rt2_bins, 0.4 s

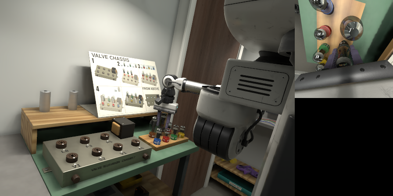R 582 -326 74, 0 -1 -100, 97 26 0, 36. Base. Camera 142 474 385, 56 -80 -20, -79 -59 16

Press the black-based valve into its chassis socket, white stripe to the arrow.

0 119 139 198 128 128 119 194 128 128 128
